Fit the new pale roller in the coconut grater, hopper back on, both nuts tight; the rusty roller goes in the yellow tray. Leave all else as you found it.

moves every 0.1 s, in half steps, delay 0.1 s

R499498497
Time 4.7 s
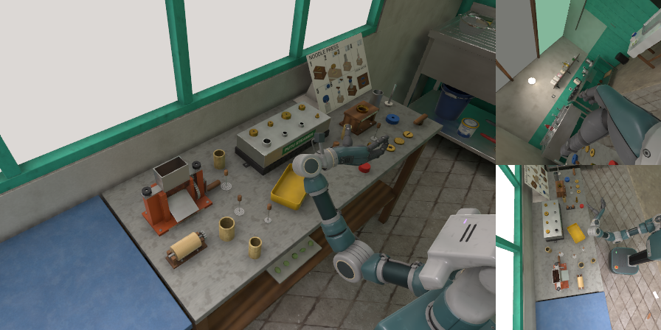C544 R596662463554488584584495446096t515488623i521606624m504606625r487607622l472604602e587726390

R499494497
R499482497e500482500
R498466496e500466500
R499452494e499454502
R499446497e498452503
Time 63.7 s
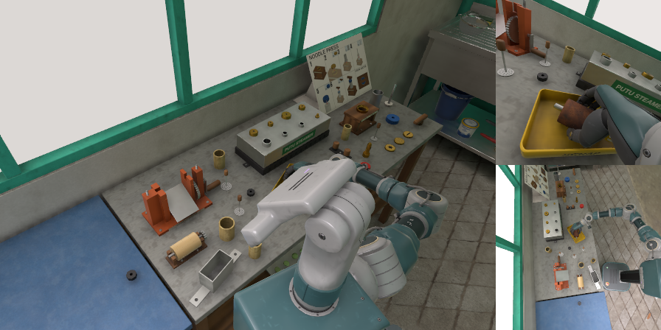C544 R550741479467594493434483573047t515516624i520578625m503577625r487576622l472577609e622676399

Rt500499500i500502500m500503500r500503500l500503500
Rt500494500i500506500m500506500r500505500l500507500
Rt500491500i500507500m500508501r500507500l501506500
Rt500493500i501504500m500505501l501504500
Rt500498500m500501500l500503500
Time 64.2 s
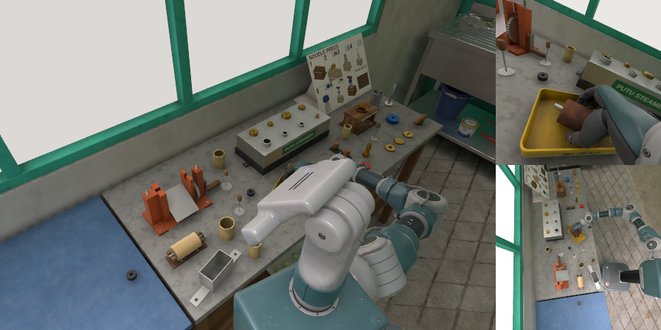C544 R550741479468594493434483573058t515511624i520584625m503583625r487582622l472584609e622676399

R499494497
R499476497t500502500i500499500
R498454496t500498500i500502500m501503500r500503500l500503500
R494440494t500497500i500503500m501504500r500504500l500504500
R488438490
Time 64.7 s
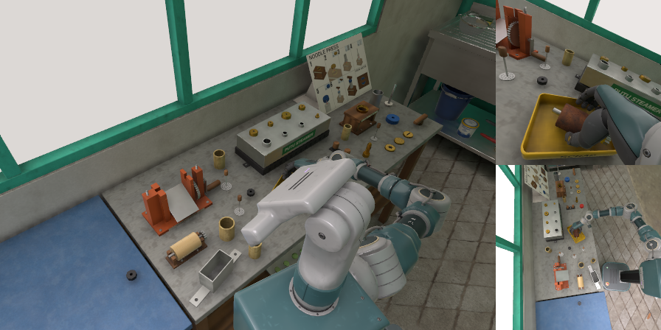C544 R550736479468594493434483573063t515508624i521586625m504586625r487586622l472589609e623674399

R470442476501500503500i500502500
R452446460502500504500
R435448446503500507500
R424448437505500508500
R415454432505498508500
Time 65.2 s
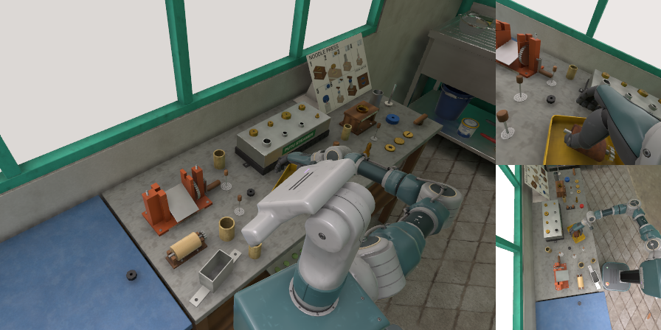C544 R540722471465593494435480573067t515506624i521588625m504588625r487589622l472591609e627668397

R415462429505498508500
R411472427504500509500
R410480426504500509500
R408488425504500509500
R410494426504500509500
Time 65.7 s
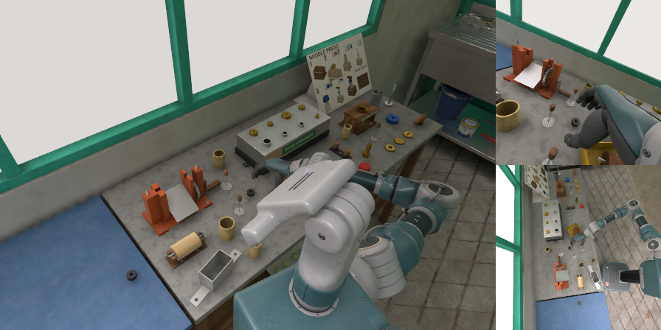C544 R520714455459591497436473572067t515506624i521588625m504588625r487589622l472591609e626668398

R410498426504500509500
R410500426506498509500e458558514
R408502425506498509500e449566513
R410506426505500508500
R410510426505500508500
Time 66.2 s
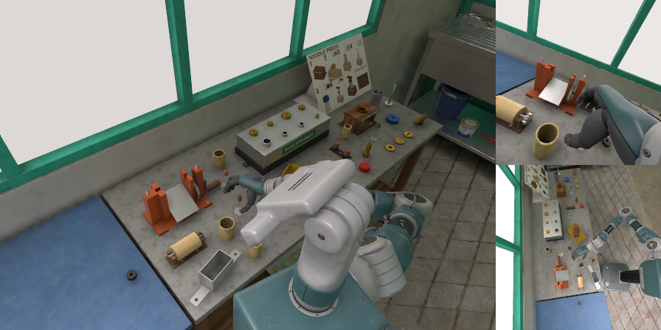C544 R494714435451587501438464570067t515506624i521588625m504588625r487589622l472591609e616682402

R411518427505500508500
R411524427505500508500
R413530428505500508500
R420534432505498508500
R427536439505498508500e434562465
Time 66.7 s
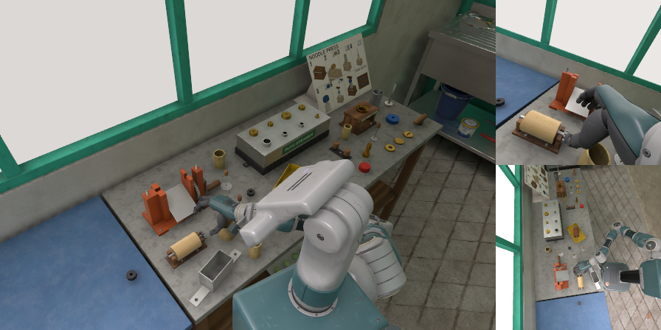C544 R472719417445583504440458568067t515506624i521588625m504588625r487589622l472591609e596704399

R440530450505500508500e447546468
R453524458e459536471
R469516473
R484510485502500501500
R493502493
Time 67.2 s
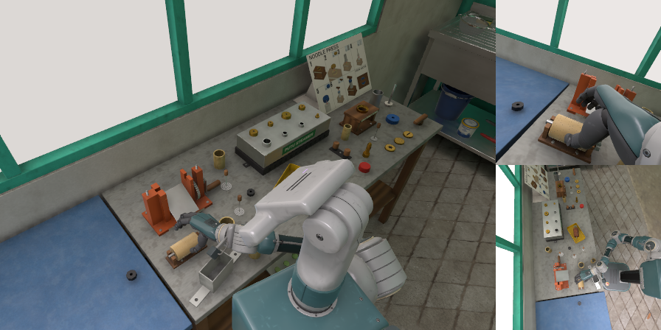C544 R459726407442581506442454567067t515506624i521588625m504588625r487589622l472591609e583716391

hold
R499500497
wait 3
R497516498t500504500i500498500m500499500r500498500l500498501
R494534498500502500500t500510500i500495500m500498500
R492544497t500505500i500498500m500499500
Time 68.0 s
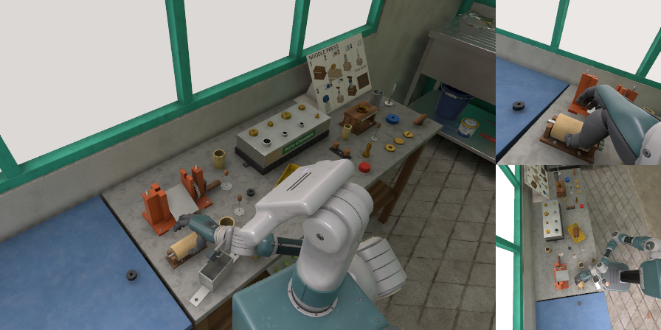C544 R458728407441581506442453567065t515507624i521587625m504588625r487588622l472590609e582717390

R492540497i500498500m500498500r500498500l500498500
R494538498i500495500m500495500r500495500l500496500
R493532500l500496500
R494518498i500495500m500495500r500495500l500496500
R497506498500498500500i500495500m500495500r500495500l500496500
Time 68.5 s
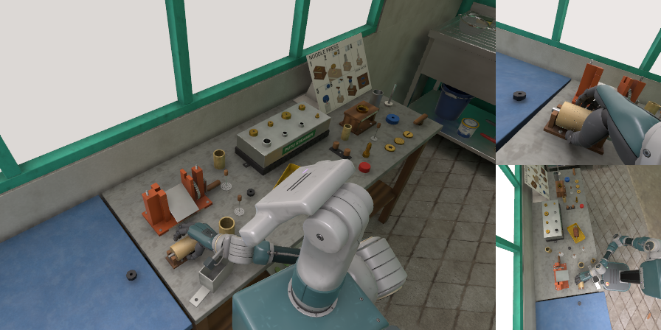C544 R457737407441581506443453567056t515511624i521581625m504583625r487583622l473585609e582721385

Ri500495500r500495500l500496500
Ri500495500m500495500r500495500l500496500
Ri500499500m500496500r500495500l500496500
Rm500496500r500495500l500496500
Rt500501500m499500500r500495500l500496500
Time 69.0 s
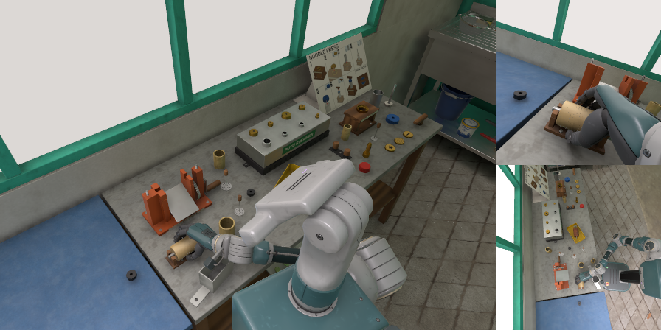C544 R456738407441581506442453567050t515511624i521577625m504576625r487575622l473578609e581721385

Rt500511499i500494499m500498499l500496500
Rt501524497i499487498m500495499r501496499
Rt503537491i499480496m500490498r501494498l500499500
Rt503539489i499479495m500490497r501493498l500498500
Rt503540488i500477494m500487497
Ri500476494
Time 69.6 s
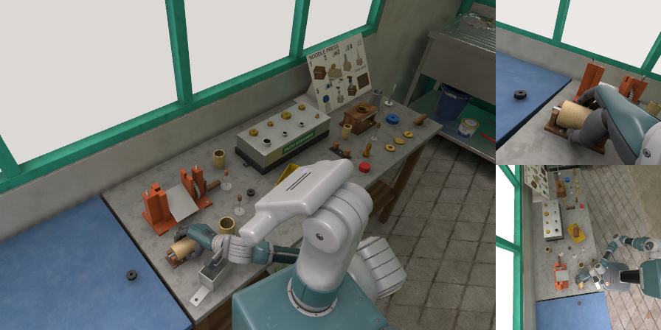C544 R456738407441581506442453567044t515516624i521575625m504575625r488573622l473575609e581721385

R499484497
R499470497
R500452500e497484527
R500442504
R494428513502500501500
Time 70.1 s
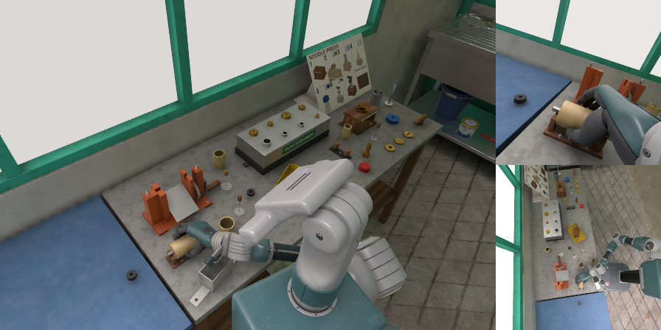C544 R456733407441581505442453567044t516515625i522574625m504573625r488572621l473574609e581719387

R493418519503500502500
R491406525505500503500
R491402530505500503500e482460550
R488402537507500504500t502541487r500495499l500498500e480454554
R484406547507500507500
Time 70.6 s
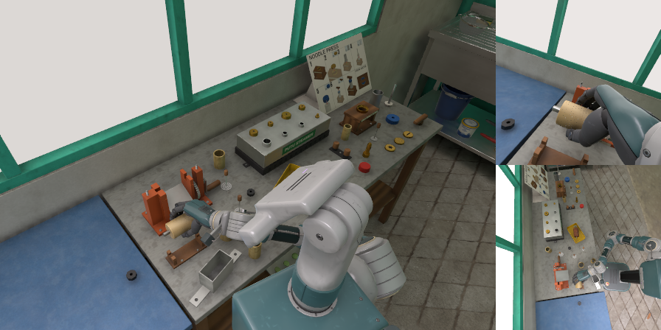C544 R455715412440580507443451566044t516515625i522574625m504573625r488572621l473574609e577712398

R479422563509498508500
R477444578511498509500
R474472590514500511500
R474496593514500511500
R474514585514500511500e488492507
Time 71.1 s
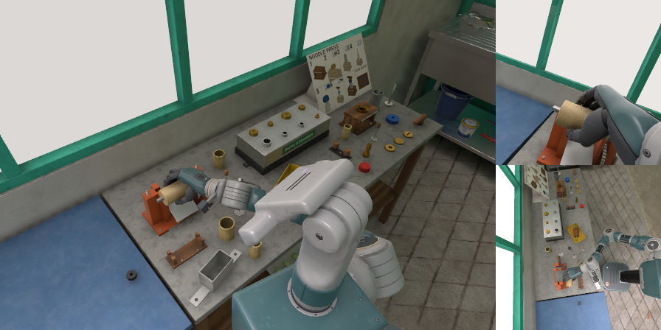C544 R450696428435575513446442561044t516515625i522574625m504573625r487572621l473574609e572703407

R477522578512500510500
R481524559509500508500
R486522544507500507500
R493514526
R496510514503500502500
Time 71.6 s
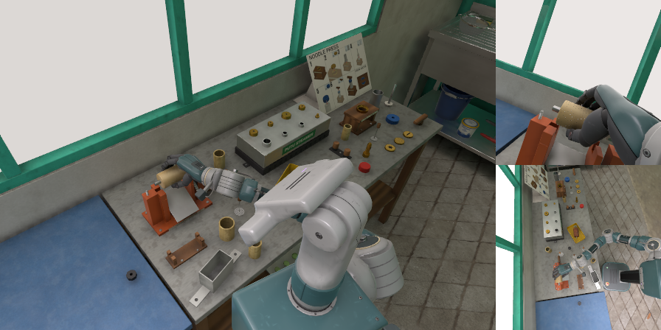C544 R444700449429567519451432555044t516515625i522574625m504573625r487572621l473574609e569702408

hold
R498500499
hold
R499498497
Rt501541487l501498500
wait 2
R499500497500494500500
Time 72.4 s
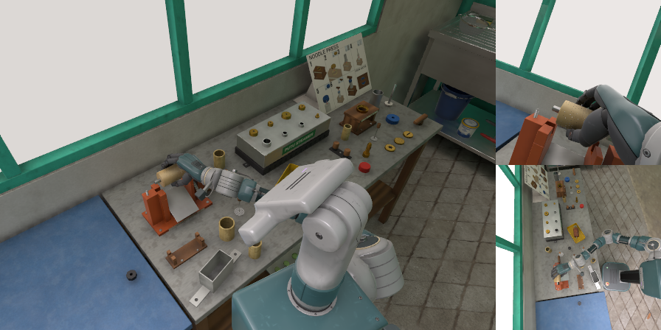C544 R443702452427566520452430554044t516515625i522574625m504573625r487572621l473574609e568703408

R498502499500490500500
R500508500500492500500
R499514497
R500524496
R498528496
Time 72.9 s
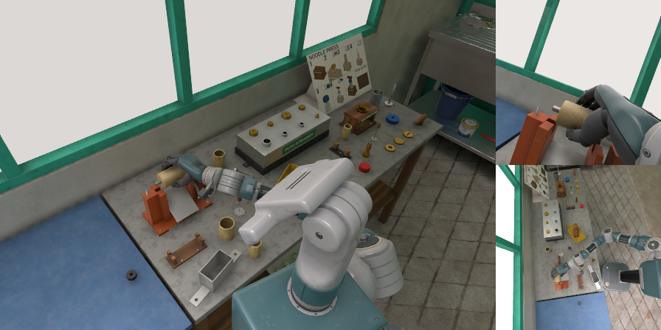C544 R443703452426566517450431551044t516515625i522574625m504573625r487571621l473574609e569700409

R499532497
R499532497
R500532496
R500530496
R499522497
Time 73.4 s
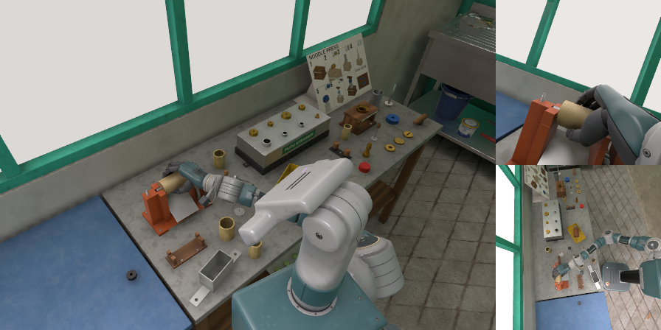C544 R443712452426566517450431551044t516515625i522574625m504573625r487571621l473573609e568705406

R499512497
hold
hold
R499500497
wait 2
R499500497500498500500t499521496i499488498m501494499r500498500l500499500
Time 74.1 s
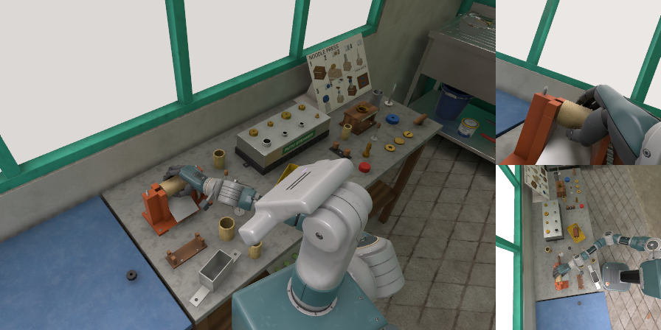C544 R443715452426565517450431552043t516515625i522575625m504573625r487571621l473573609e568706405

Rt500499500i500499500m500499500r500499500l500501500
Ri500501500m500501500r500501500
Rt500499500i500501500m500502500r500502500l500502500
Rt500499500i500502500m500502500r500503500l500503500
Rt500498500i500502500m500503500r500503500l500504500
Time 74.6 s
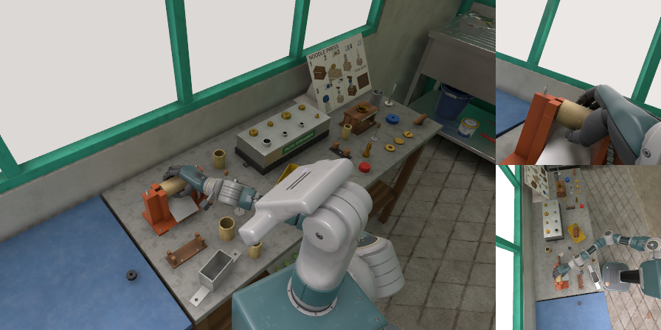C544 R443715452426565516450431551048t516513625i521577626m504575626r487573622l473574609e568706405

Rt499494500i500508500m500508500r500510500l500507500
Rt499492500i500511500m500511500r500514500l500510500
Rt499494500i500508500
Rl500505500
R499496497t500500499l500502500
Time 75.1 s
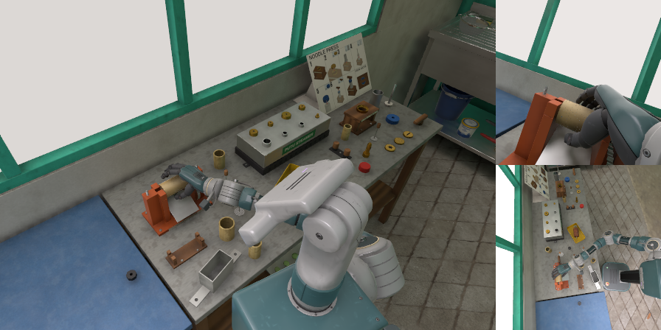C544 R443715452426566516449431551066t515506625i521588626m504586626r487587622l473586610e568706405

R505480496t500501500l500503500
R512460496t500498500i500503500m500504500r500503500l500505499
R522454488497498498500
R530462472492496495500
R539484449484494492500
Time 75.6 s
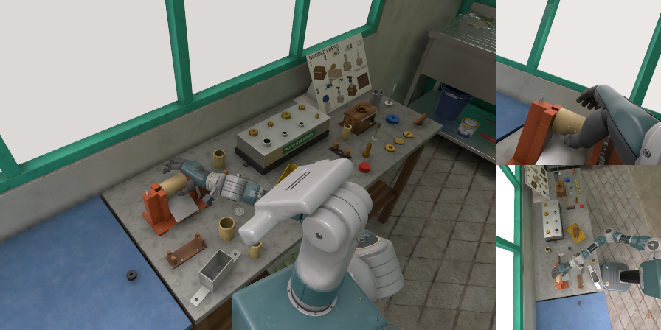C544 R445709451426566515449431552071t515504624i521590626m504590626r487590622l473591609e571703407

R546504432477492488500e560466514
R550520418472490484500e563462512
R553520413470488483500
R555522410470486483500
R555524410470486483500
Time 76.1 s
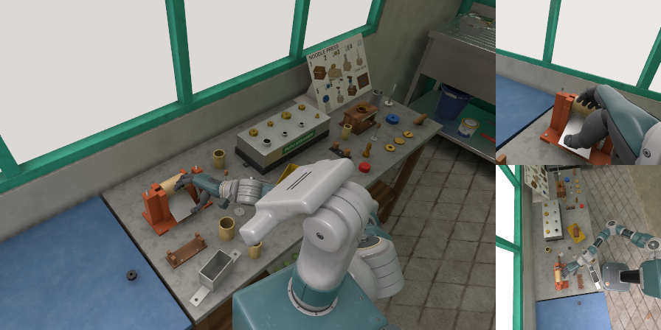C544 R459711432435575494437451560072t515504625i521590626m504591626r487591622l473592608e586695410

R555524410469488482500
R555524410469488482500
R555524410469486482500
R554524411470486483500e542466498
R549522415472488484500e537470498
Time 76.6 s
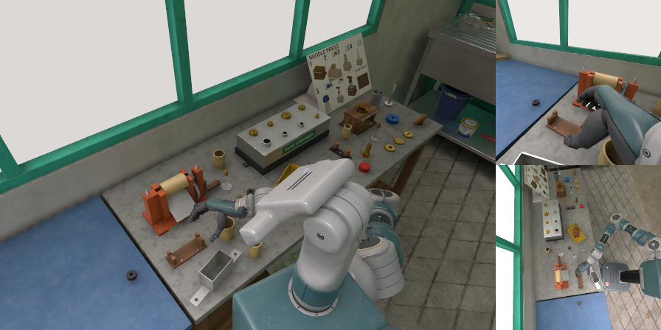C544 R474717408448579466425478563072t515504625i521590626m504591626r487591622l473592608e599688410

R545522422474490486500
R537518434477490488500
R531514448482492491500
R519510467490494494500
R511506479493496496500
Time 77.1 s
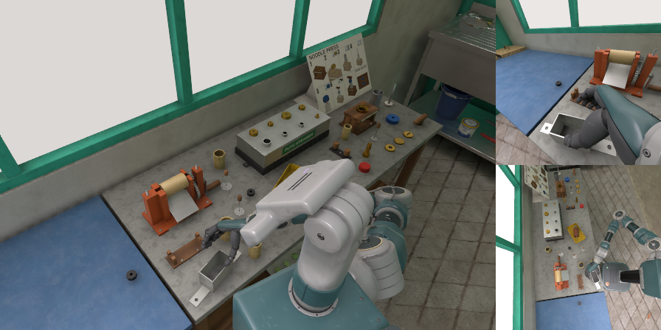C544 R485722391460575447419498559072t515504625i521590626m504591626r487591622l473592608e606683408

R505502489
hold
hold
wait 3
R493516493t500502500i500499500m500498500r500498500l500499501
R488530490t500504500m501499500
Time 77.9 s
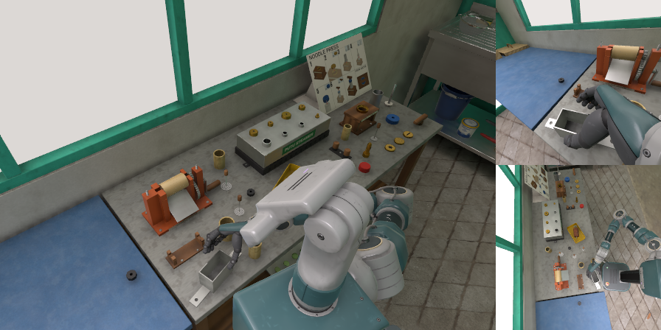C544 R486722389461574445419500558072t515504625i521590626m504591626r487591622l473592608e607682408

R489540488t500513500i499494500m501497499
R491538487t500503500i500497500m500496500r500497500l500498501
R495536490t500504500i500496500m500495500r500495500l499497500
R494530491t500503500i500496500m500495500r500495500l499497500
R496518495t500503500m500495500r500495500l500497500
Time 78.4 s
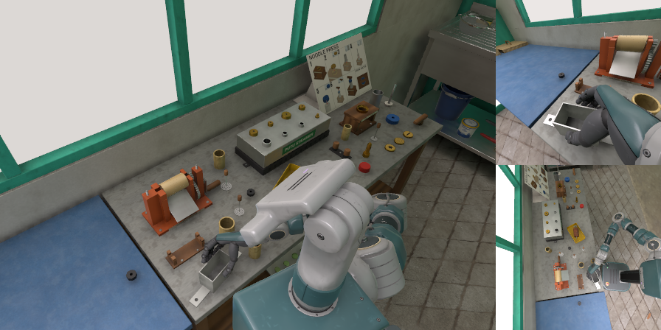C544 R484732387461574445419500558059t515511625i521586626m504585625r487585622l473587610e604688406

R498506496501498498500t500503500i500496500m500495500r500495500l500496500
R499500497t500498500i500496500m500495500r500495500l500496500
Ri500496500m500495500r500495500l500496500
Ri500495500m500500499r500495500l500496500
Ri500495500m500501500r500495500l500496500
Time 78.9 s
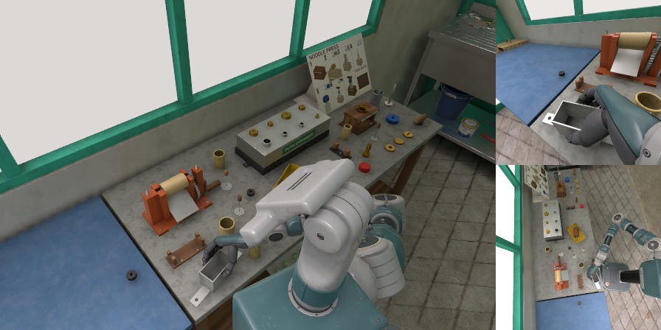C544 R484734387462575445418501557053t515512625i521580626m504579625r487579622l473581609e604689406

Ri500494500r501500500l500496500
Rt500510499i500496499m500497500r500499500l500496500
Rt501522497i500492498m500494499r500498500
Rt502532494i500487497m500491498r500496499
R499496497t502529494i499485497
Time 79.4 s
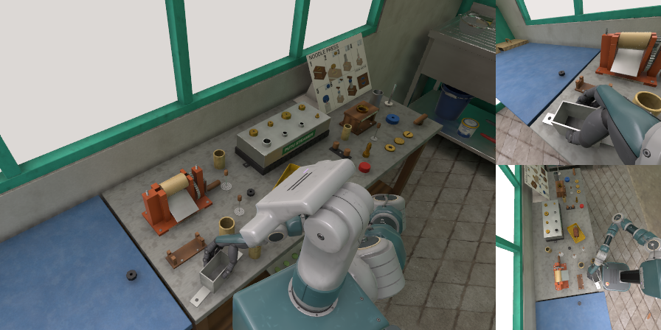C544 R484734387462575445418501557049t515513624i521577625m504577625r487577622l472576609e604689406

R498482499t501530494i499482497m500491499r500495499
R498466499
R497444501
R494428506
R484414521500502500500e488462526
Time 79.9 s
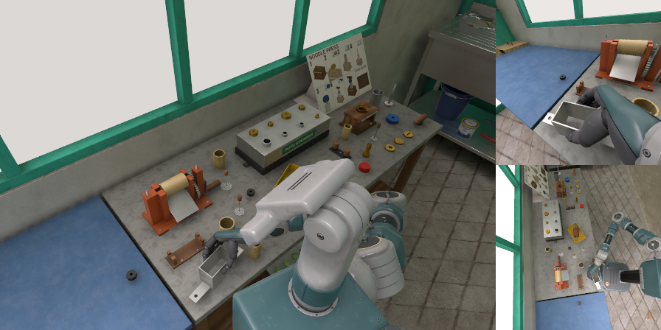C544 R483726387462575445418501557048t516513625i520576626m504576625r487576622l472576609e604687407

R475408536500504500500e481458530
R463410555500506500500e470460533
R458416566500508500500
R454424573500508500500
R453426577500508500500
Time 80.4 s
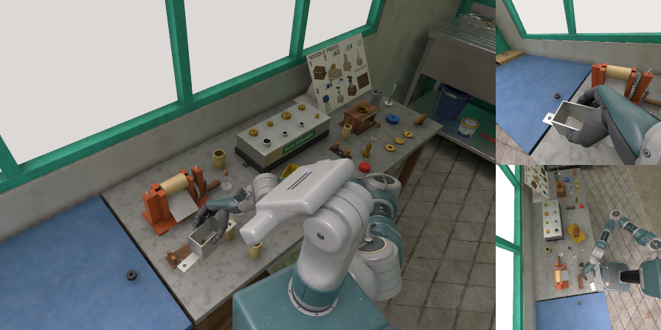C544 R475704400460574447421501561048t516513625i520576626m504576625r487576622l472576609e598678415

R449432579500510500500
R447438583502510501500
R445450586502510501500
R445460590502510501500t500530493r501496499e442476520
R444474592500510500500
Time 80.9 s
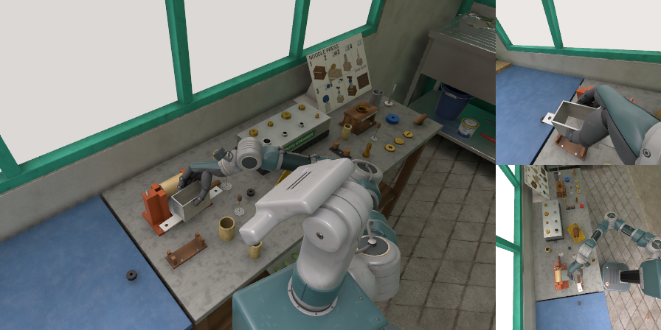C544 R462689422456574450426501567048t516513625i520576626m504576625r487576622l472576609e584672421

R443484594500512500500
R445496590500512500500
R449502584502510501500
R456506569502508501500
R467506552502508501500
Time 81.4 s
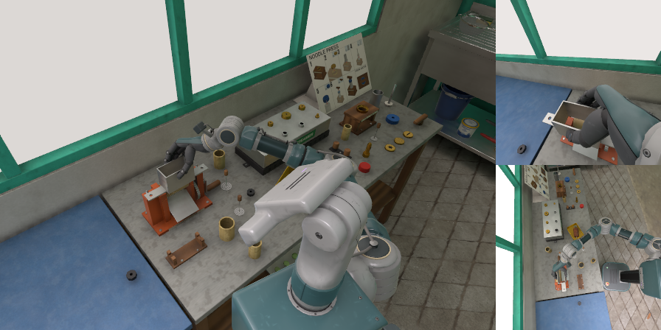C544 R448687446452574454432501573048t515513624i520576626m504576626r487576621l472576609e567669424

R480504532
R488502519
hold
hold
hold
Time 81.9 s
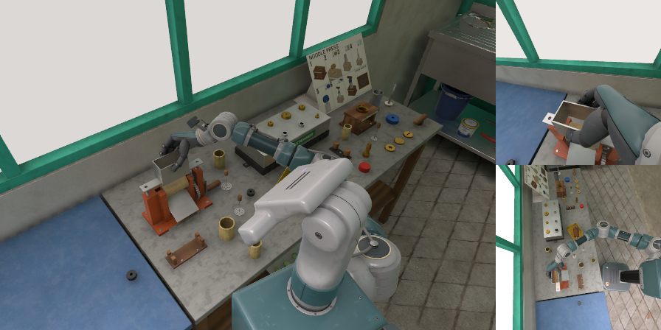C544 R444688453450574455434500575048t515513624i520576626m504576626r487576621l472576609e559669424

R499498497
R499498497
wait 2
R499500497502498501500t499530493m501492497
R497500498503494502500
R497504498
R498506496
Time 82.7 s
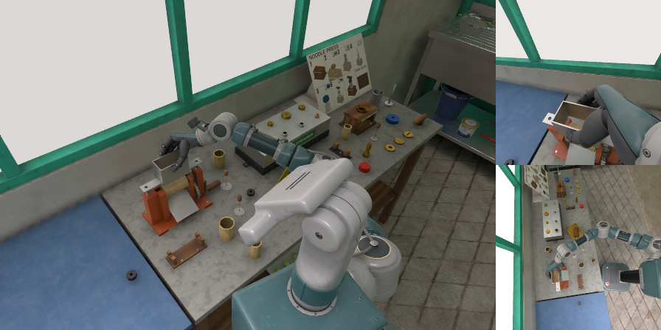C544 R444689453450574455433499574048t515513624i520576626m504576625r488576621l472576609e559669424

R499510497
R499512497
R499514497
R500512496
R500508496
